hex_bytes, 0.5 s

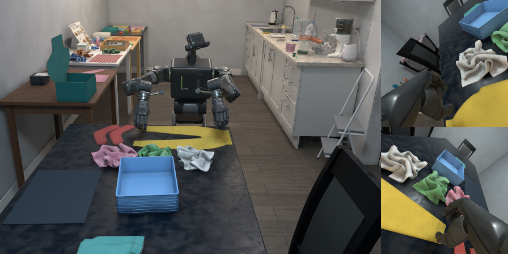R -230 768 1923, 0 100 0, -2 0 -100, 40, tips 15 19 125, 20 76 126, 4 73 125, -12 74 122, -27 75 109. L 161 737 1898, 2 100 -7, -22 7 97, 38, tips 15 -21 124, 21 -74 125, 4 -75 125, -12 -75 122, -27 -81 110. Base. Camera 1632, 1 37 93, 100 -2 0

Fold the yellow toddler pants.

711909A4380F80381DBD680185280180279E8008017B87FF8007B98007FF7BD8009F8866BA674380B85CAF87FE7C27FC8008347F380184C7FD8018438008018497FC800800800
